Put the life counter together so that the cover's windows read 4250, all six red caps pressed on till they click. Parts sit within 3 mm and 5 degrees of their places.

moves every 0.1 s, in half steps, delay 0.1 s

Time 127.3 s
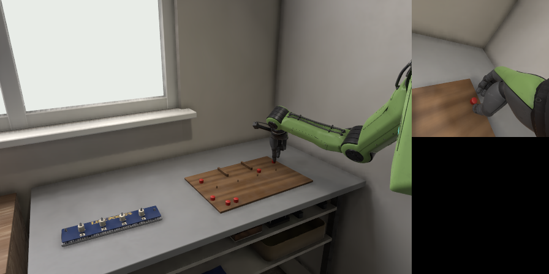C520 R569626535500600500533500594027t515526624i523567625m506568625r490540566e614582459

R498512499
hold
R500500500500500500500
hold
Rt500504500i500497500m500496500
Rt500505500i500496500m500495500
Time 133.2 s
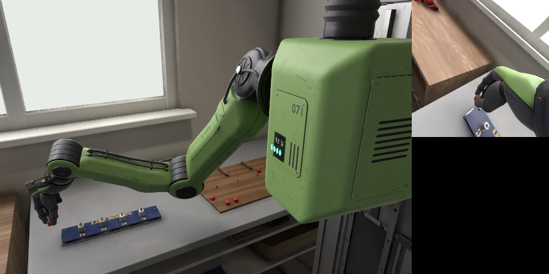C520 R397615417500600500419500559004t515538624i523561626m505554624r490543556e485589424

hold
hold
B500500500
hold
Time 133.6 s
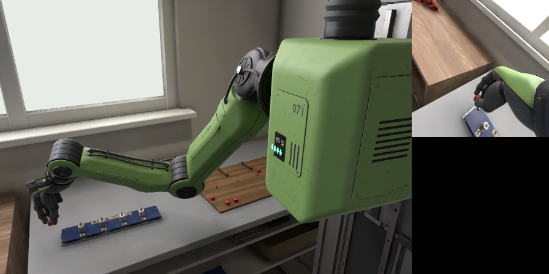C520 R397615417500600500419500559004t515538624i526560625m506554624r490543556e485589424

hold
hold
hold
R510500517500510500500
R519500532500518500500
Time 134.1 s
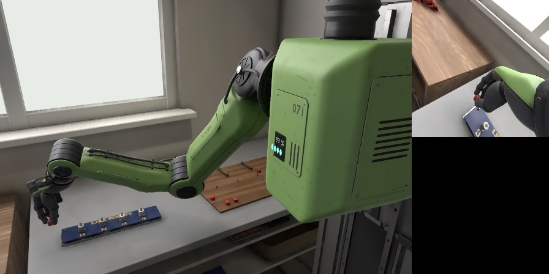C520 R398615418500600500421500561004t515538624i526559625m506554624r490543556e486589425

R520500535500520500500
R515500526500516500500
R509500515500510500500
hold
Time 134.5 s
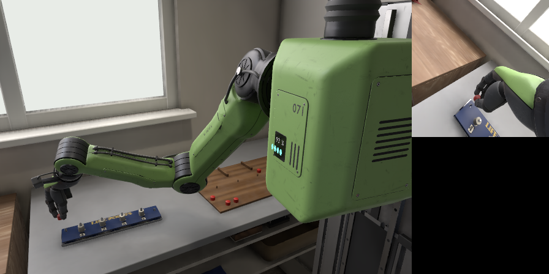C520 R401615424500600500428500570004t515538624i526559625m506554624r490543556e487588428

Rt504521491i495483493m499495498
hold
hold
hold
